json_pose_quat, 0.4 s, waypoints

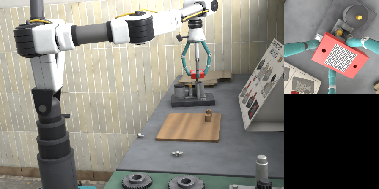R 654 102 135, 1 2 -100, 2 100 2, 59, tips 0 -32 199, 31 20 199, -32 20 199. Base. Camera 555 -1408 468, -10 96 -26, 99 8 -7
{"arm": {"position": [0.654, 0.102, 0.135], "rotation": [0.003, 0.008, 1.000, 0.009], "gripper": 0.059, "thumb": [0.000, -0.032, 0.199], "index": [0.031, 0.020, 0.199], "middle": [-0.032, 0.020, 0.199]}, "base": [0.000, 0.000, 0.000]}

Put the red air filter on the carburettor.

{"arm": {"position": [0.653, 0.102, 0.115], "rotation": [0.009, 0.012, 1.000, 0.009], "gripper": 0.044, "thumb": [0.000, -0.028, 0.198], "index": [0.014, 0.015, 0.195], "middle": [-0.014, 0.016, 0.196]}}
